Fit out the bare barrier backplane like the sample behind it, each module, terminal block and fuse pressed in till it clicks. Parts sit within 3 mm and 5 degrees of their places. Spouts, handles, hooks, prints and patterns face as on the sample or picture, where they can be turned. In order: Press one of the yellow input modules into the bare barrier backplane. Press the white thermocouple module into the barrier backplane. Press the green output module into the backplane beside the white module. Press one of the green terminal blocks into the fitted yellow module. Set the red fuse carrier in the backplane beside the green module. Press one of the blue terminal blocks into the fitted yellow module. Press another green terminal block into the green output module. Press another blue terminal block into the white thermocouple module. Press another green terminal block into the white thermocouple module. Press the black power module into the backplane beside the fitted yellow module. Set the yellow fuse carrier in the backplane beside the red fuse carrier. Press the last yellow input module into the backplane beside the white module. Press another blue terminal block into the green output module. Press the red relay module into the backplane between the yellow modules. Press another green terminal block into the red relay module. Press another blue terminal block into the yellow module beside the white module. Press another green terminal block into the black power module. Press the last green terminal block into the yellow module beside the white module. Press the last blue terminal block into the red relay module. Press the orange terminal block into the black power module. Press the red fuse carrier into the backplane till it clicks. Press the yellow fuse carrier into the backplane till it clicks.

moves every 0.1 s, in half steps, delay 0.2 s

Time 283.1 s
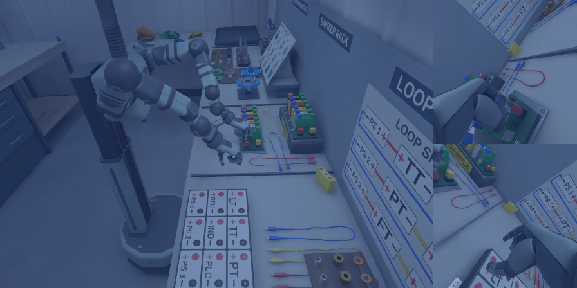C537 R503663440500600500600500497034t513507604i513571605m505537562r492533556e433565420 L523685508525596491408526530000t518463568i514458605m505463562r491466555e473593564

hold
L494524508504500504500
L494514506502500502500i500502499
L496506504500500500500i500503499
L496496502
L494486502
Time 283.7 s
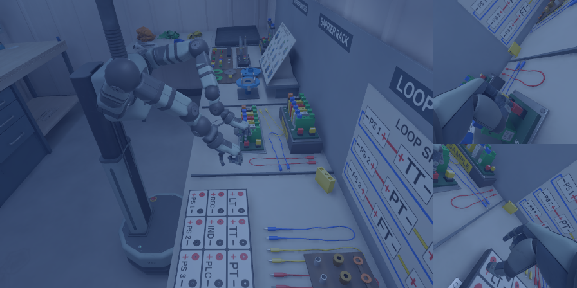C537 R504663440500600500600500498034t513507604i513571605m505537562r492533556e434565420 L523685508525596490408527530000t518463568i514459605m505463562r491466555e473593564

L494478502500500500500i500501499
L496482502
Li500499500
hold
Li500499500
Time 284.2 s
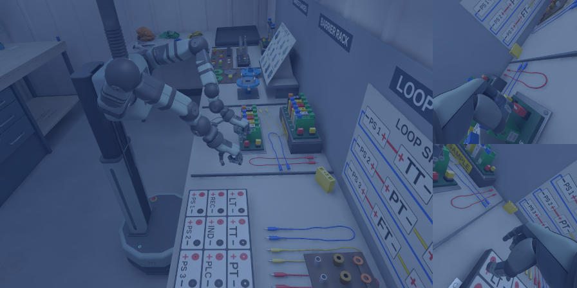C537 R504663440500600500600500497034t513507604i513571605m505537562r492533556e433564420 L523682508525596490408527530000t518463568i515463604m505463562r491466555e472590564

hold
hold
L518496500e504512502
L540494500502500500500
L556496502
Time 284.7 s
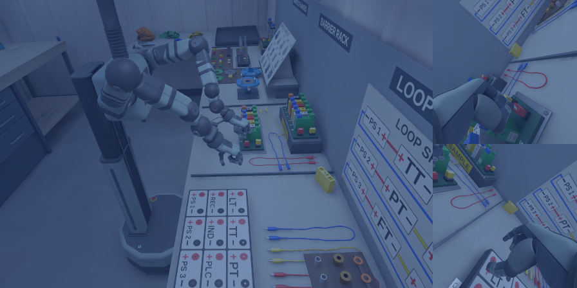C537 R504663440500600500600500497034t513507604i513571605m505537562r492533556e433564420 L525681508525596491408527530000t518464568i515463603m505463562r492466555e472591565

L560498502502500502500
L546502500
L526508502
L506512502
L494512500500500500500
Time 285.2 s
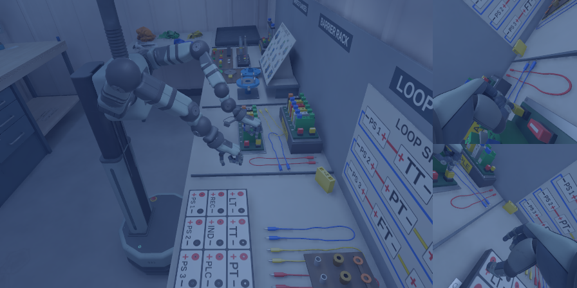C537 R504663440500600500600500497034t513507604i513571605m505537562r492533556e433564420 L537682508524597492408525530000t518464568i515463603m505463562r492466555e473594563

L490516500502500502500
L488524502
L490524504
L494522508
Li499499501
